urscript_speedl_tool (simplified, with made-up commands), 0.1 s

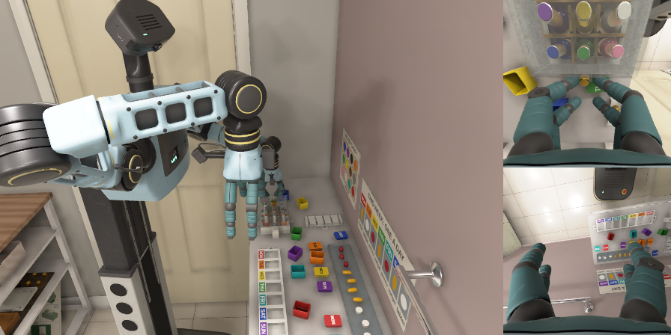R -28 375 546, 0 100 0, 15 0 99, 112, tips 19 -66 131, 19 66 131, -19 66 131, -19 -66 131. L 41 775 1217, 0 100 0, -100 0 1, 18, tips 18 16 131, 19 -18 131, -19 -17 131, -19 17 131. Base. Camera 831, -2 46 89, 100 5 0

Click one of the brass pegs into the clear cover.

right: speedl(in_tool([0.000, 0.000, 0.000, 0.00, 0.00, 0.00]), a=5)
right: rq_move(0)
right: set_thumb([0.000, 0.000, 0.000])
right: set_index([0.000, 0.000, 0.000])
right: set_middle([0.000, 0.000, 0.000])
right: set_ring([0.000, 0.000, 0.000])
left: speedl(in_tool([0.002, 0.000, -0.003, 0.00, 0.00, 0.00]), a=5)
left: rq_move(218)
left: set_thumb([0.000, 0.000, 0.000])
left: set_index([0.000, 0.000, 0.000])
left: set_middle([0.000, 0.000, 0.000])
left: set_ring([0.000, 0.000, 0.000])
set_base([0.000, 0.000, 0.00])
